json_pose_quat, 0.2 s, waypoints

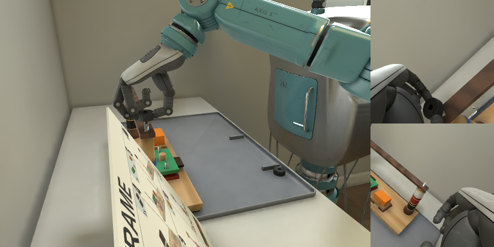R 470 -201 265, -3 19 -98, 99 15 0, 20, tips 17 22 107, 17 72 107, 6 44 74. L 651 235 207, 0 1 -100, -100 0 0, 13, tips 17 -27 107, 17 -65 108, 7 -45 63. Base. Camera 708 698 384, -26 -89 -37, -96 28 -1
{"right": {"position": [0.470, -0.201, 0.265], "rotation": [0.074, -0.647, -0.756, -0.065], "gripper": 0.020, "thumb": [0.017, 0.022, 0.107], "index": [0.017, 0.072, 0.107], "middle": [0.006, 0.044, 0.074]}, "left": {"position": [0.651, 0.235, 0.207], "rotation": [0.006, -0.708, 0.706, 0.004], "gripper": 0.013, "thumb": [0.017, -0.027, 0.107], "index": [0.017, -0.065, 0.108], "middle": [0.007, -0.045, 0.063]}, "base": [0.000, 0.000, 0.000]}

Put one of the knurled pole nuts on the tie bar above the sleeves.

{"right": {"thumb": [0.017, 0.021, 0.107]}, "left": {"position": [0.652, 0.236, 0.196], "gripper": 0.000, "thumb": [0.017, -0.031, 0.104], "index": [0.019, -0.057, 0.104]}}
